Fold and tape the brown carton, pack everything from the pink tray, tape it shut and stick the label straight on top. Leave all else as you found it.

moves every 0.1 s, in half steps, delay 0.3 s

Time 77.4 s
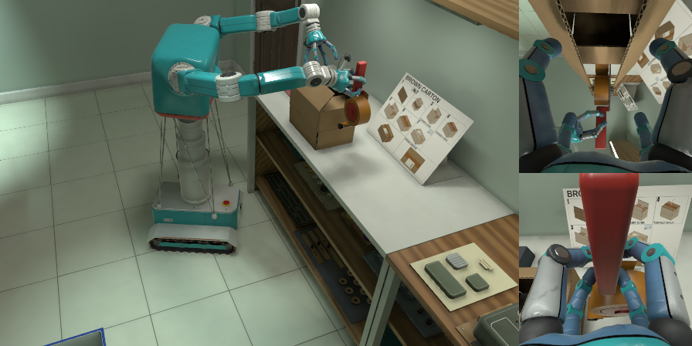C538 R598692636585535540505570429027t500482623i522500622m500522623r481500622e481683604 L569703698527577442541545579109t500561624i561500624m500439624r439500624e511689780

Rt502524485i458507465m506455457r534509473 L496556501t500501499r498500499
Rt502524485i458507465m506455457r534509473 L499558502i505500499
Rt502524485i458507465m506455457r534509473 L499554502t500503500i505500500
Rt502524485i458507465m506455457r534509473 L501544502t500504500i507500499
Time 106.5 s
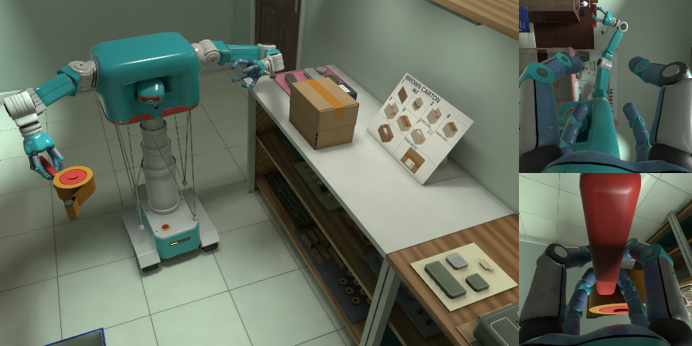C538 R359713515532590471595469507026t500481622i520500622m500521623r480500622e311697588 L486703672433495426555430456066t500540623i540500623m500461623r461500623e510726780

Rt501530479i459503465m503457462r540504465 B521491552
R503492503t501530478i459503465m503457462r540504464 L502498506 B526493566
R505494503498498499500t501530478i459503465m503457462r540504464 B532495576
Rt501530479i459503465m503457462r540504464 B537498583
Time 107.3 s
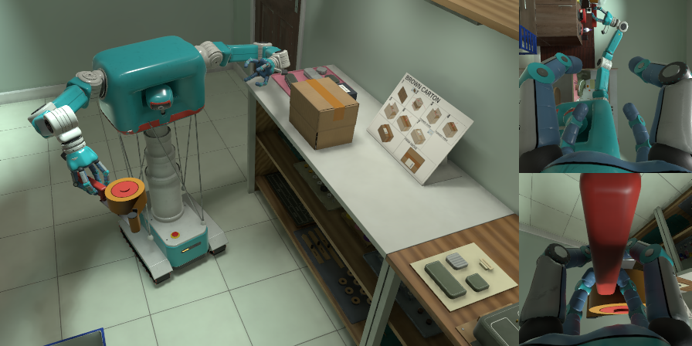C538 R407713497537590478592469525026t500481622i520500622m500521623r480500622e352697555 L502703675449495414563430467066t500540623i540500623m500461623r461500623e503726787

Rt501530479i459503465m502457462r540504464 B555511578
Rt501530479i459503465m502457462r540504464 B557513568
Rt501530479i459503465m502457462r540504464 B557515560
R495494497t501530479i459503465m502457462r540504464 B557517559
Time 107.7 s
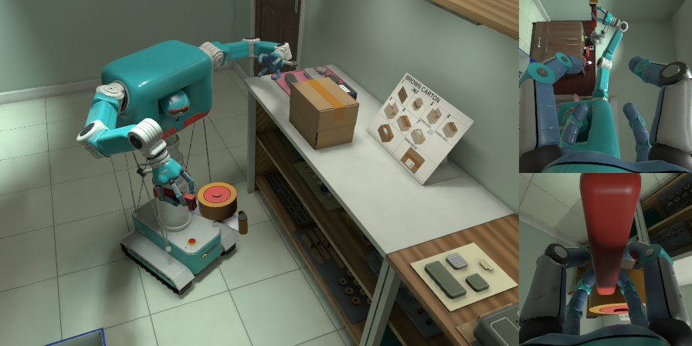C538 R484713493542590490579469552026t500481622i520500622m500521623r480500622e407697533 L518703692478495403570429488066t500540623i540500623m500461623r461500623e487726798

Rt501530479i459503465m502457462r540504464 L501498502 B557519558
Rt501530479i459503465m502457462r540503464 B557521557
Rt501530479i459503465m502457462r540503464 B555522556
R499494502t501530479i459503465m502457462r540503464 L498498501 B552524553
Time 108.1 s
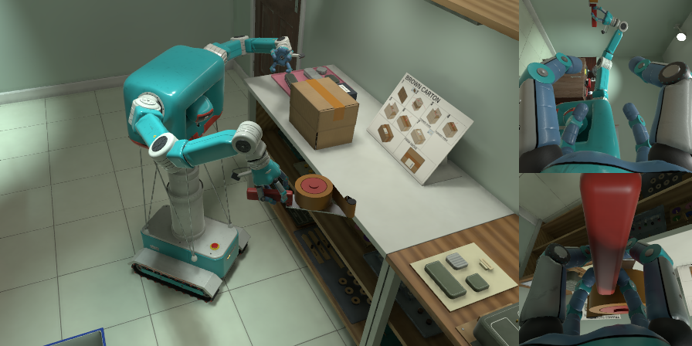C538 R546713503543590500565469570026t500481622i520500622m500521623r480500622e462697524 L533703705502495400571429505066t500540623i540500623m500461623r461500623e477726800

Rt501530479i459503465m502457462r540503464 B550526546
Rt501530479i459503465m502457462r540503464 B546527541
Rt501530479i459503465m502457462r540503464 B541529536
R494492500t501530479i459503465m502457462r540503464 B537530529
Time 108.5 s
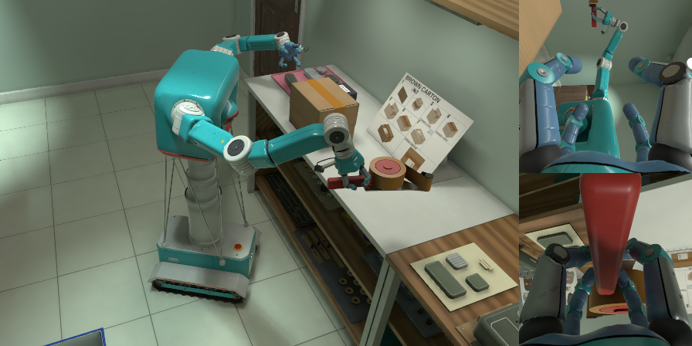C538 R595713523542590509549469581026t500481622i520500622m500521623r480500622e515697527 L542703718522495403568430519066t500540623i540500623m500461623r461500623e467726800

Rt501530479i459503465m502457462r540503464 B532532521
Rt501530479i459503465m502457462r540503463 L500498500 B525533515
Rt501530479i459503465m502457462r540503463 B520534508
R493490498t501530479i459503465m502457462r540503463 B514535499
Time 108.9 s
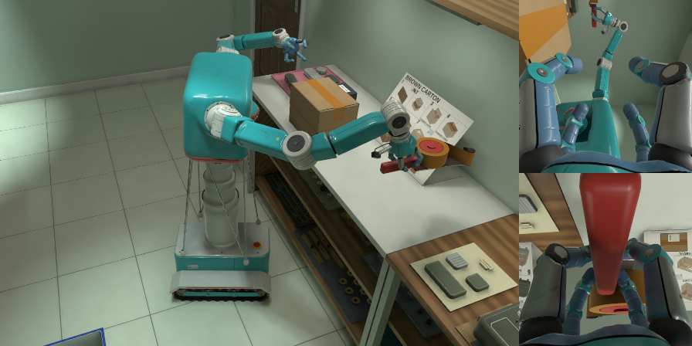C538 R637713549539591516534469589026t500481622i520500622m500521623r480500622e551697537 L550703731539495408564430531066t500540623i540500623m500461623r461500623e462726798

R495492497501502498500t501530479i459503465m502457462r540503463 B507536491
Rt501530479i459503465m502457462r540503463 L495496497
Rt501531479i459503465m502457462r540503463
Rt501531479i459503465m502457462r540503463
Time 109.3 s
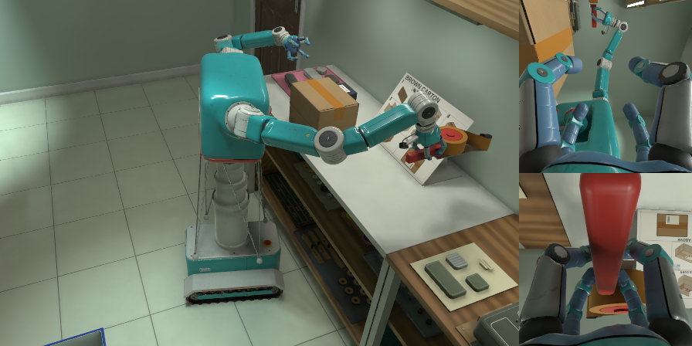C538 R651713560538591519528469591026t500481622i520500622m500521623r480500622e566697542 L552703736545495411562430535066t500540623i540500623m500461623r461500623e460726797

Rt501530479i459503465m502457462r541503463
Rt501530479i459503465m502457462r541503463
Rt501531479i459503465m502457462r541503463
Rt501531479i459503465m502457462r541503463
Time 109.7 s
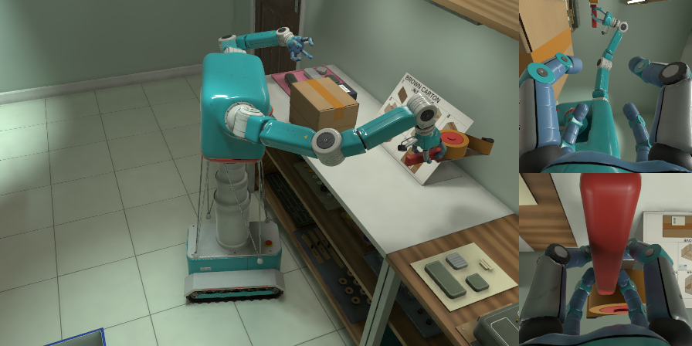C538 R648713554539591517532469590026t500481622i520500622m500521623r480500622e562697539 L555703733542495409563430533066t500540623i540500623m500461623r461500623e466726798

Rt501531479i459503465m502457462r541503463
Rt501531479i459503465m502457462r541503463
Rt501531479i459503465m502457462r541503463
R496500499t501531479i459503465m502457462r541503463 B500500500
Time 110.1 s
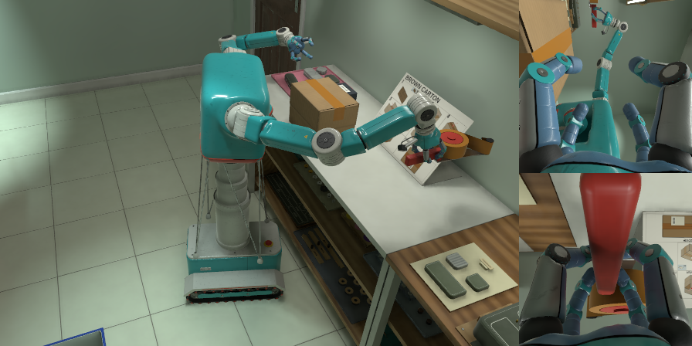C538 R648713554539591517532469590026t500481622i520500622m500521623r480500622e562697539 L555703733542495409563430533066t500540623i540500623m500461623r461500623e466726798

R494520500t501531479i459503465m502457462r541503463
R495544497t501531479i459503465m502457462r541503463
R491562505t501531479i459503465m502457462r541503463 L492496502
R489566503501500496500i459503465m502457461r541503462
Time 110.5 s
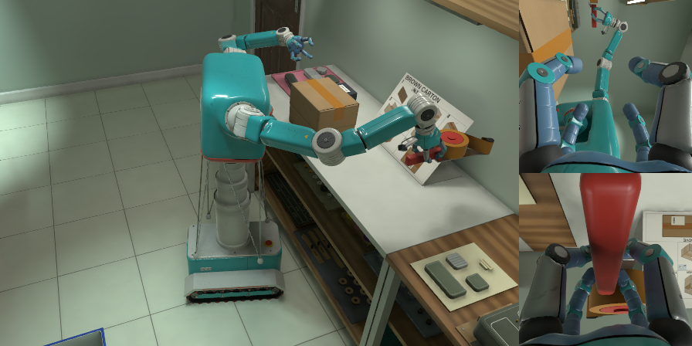C538 R648716553539590517533469589026t500481622i520500622m500521623r480500622e562699537 L557703733541495409563430533066t500540623i540500623m500461623r461500623e468726799

R489578499t501531479i459503465m502457462r541503463 L498498501
R489580497i459503465m502457461r541503462
R487578500i459503465m502457461r541503462
R487576498501502498500i459503465m502457461r541503462 L498496499
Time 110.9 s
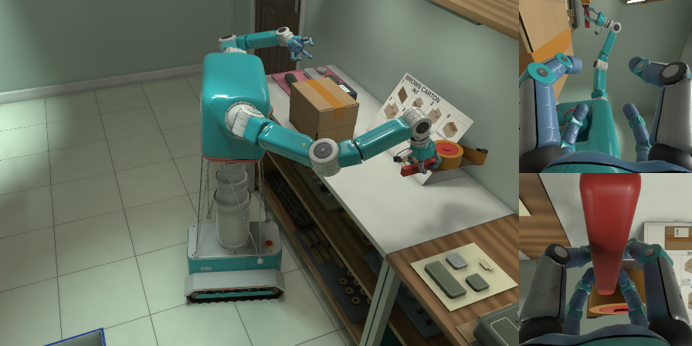C538 R646732555539590517532470590026t500481622i520500622m500521623r480500622e558708533 L556703733541495409563430533066t500540623i540500623m500461623r461500623e466726798

R489576497i459503465m502457461r541503462
R493578498i459503465m502457461r541503462
R496578501i459503465m502457461r541503462
R496572501i459503465m502457461r541503462
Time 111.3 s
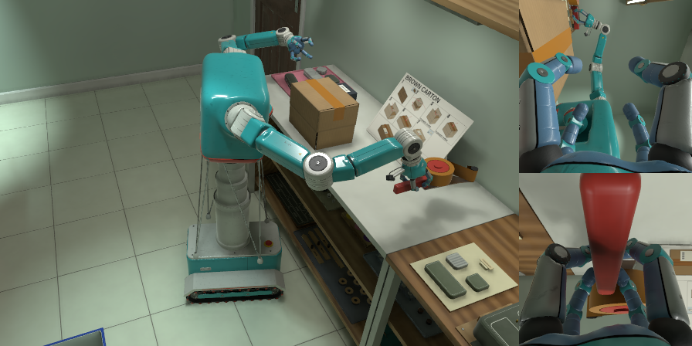C538 R644748554540590516533470589026t500481622i520500622m500521623r480500622e554717529 L555703733542495409563430533066t500540623i540500623m500461623r461500623e466726798

R496556499i459503465m502457461r541503462
R498536499i459503465m502457461r541503462
R498514501i459503465m502457462r541503462
Ri459503465m502457462r541503462
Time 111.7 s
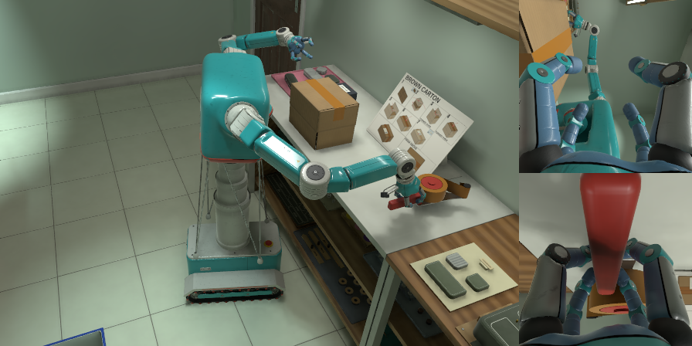C538 R643767554539590516533469589026t500481622i520500622m500521623r480500622e552724529 L556703733542495409563430533066t500540623i540500623m500461623r461500623e466726798

Ri459503465m502457462r541503462
Ri459503465m502457462r541503462
Ri459503465m502457462r541503462
R498498499i459503465m502457462r541503462
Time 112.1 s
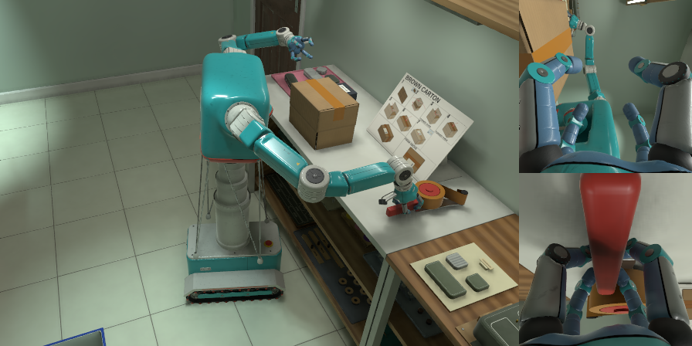C538 R643769555539590516533469589026t500481622i520500622m500521623r480500622e552725529 L555703733542495409563430533066t500540623i540500623m500461623r461500623e466726798

R498502499i459503465m501457462r541503462
R500506500i459503465m501457462r541503462
R500506500i459503465m501457461r541503461
R498506501i459503465m501457461r541503461
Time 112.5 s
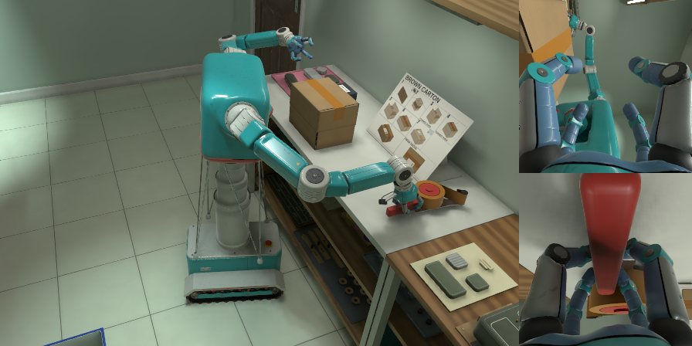C538 R643770554539590516533469589026t500481622i520500622m500521623r480500622e551726529 L555703733542495409563430533066t500540623i540500623m500461623r461500623e466726798

R498494501i459503466m501457462r541503462
Ri459503466m501457462r541503462
Ri459503465m501457461r541503461
Ri459503465m501457461r541503461
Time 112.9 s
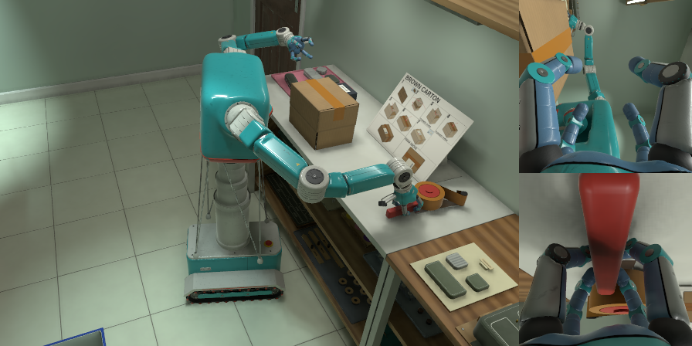C538 R643771554540590517533469589026t500481622i520500622m500521623r480500622e551726529 L555703733542495409563430533066t500540623i540500623m500461623r461500623e466726798

Ri459503465m501457461r541503461
Ri459503465m501457461r541503461
R498496499498500499500t500519490i473502484m501471483r528502482
Rt500502499i497500499m500497499r503500499
Rt500499500i501500500m500501500r499500500
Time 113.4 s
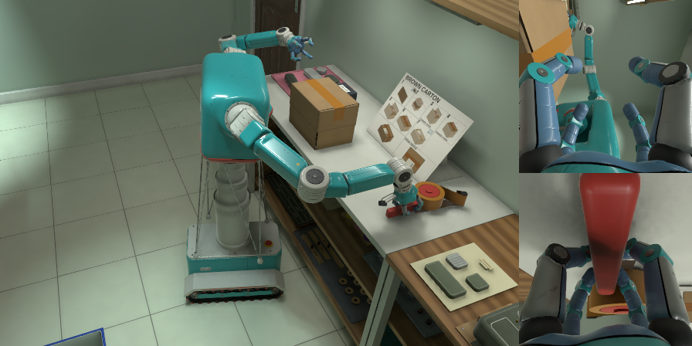C538 R643771555539590516533469589026t500481622i521500622m500521623r480500622e552726529 L555703733542495409563430533066t500540623i540500623m500461623r461500623e466726798

Rt500498500i502500500m500502500r497500500
Rt500497500i502500500m500503500r497500500
Rt500493500i506500500m500506500r493500500
Rt500483500i516500500m500516499r483500500
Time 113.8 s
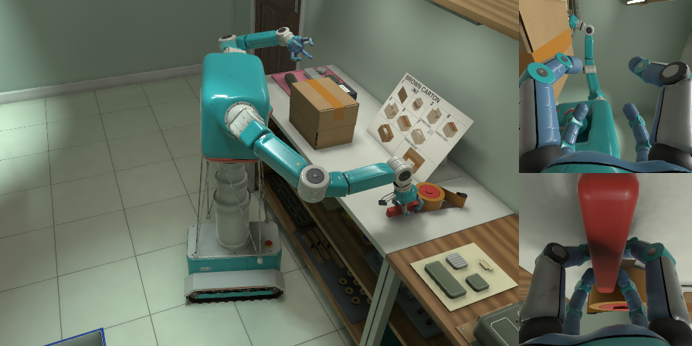C538 R643770554540590516533470590032t500479623i523500623m500524624r478500623e552726529 L555703733542495409563430533066t500540623i540500623m500461623r461500623e466726798

R500498500t500482500i520500500m500516499r483500500
Rt500489500i512500500m500511500r489500500
Ri504500500
Rm500501500
